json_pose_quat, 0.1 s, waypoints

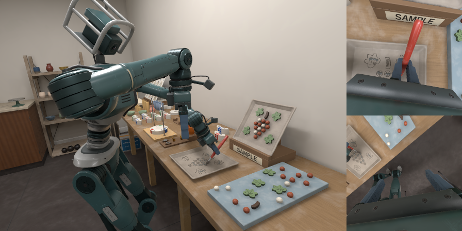R 364 -314 312, 0 0 -100, 0 -100 0, 110. L 523 -4 67, 48 13 -87, 27 -96 0, 13. Base. Camera 348 -926 528, -2 96 -27, 100 0 -8
{"right": {"position": [0.364, -0.314, 0.312], "rotation": [0.000, -1.000, 0.000, 0.000], "gripper": 0.110}, "left": {"position": [0.523, -0.004, 0.067], "rotation": [0.033, -0.957, -0.132, -0.257], "gripper": 0.013}, "base": [0.000, 0.000, 0.000]}

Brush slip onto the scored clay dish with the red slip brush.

{"left": {"position": [0.518, 0.007, 0.071], "rotation": [0.031, -0.959, -0.127, -0.250], "gripper": 0.000}, "base": [0.000, -0.001, -0.001]}
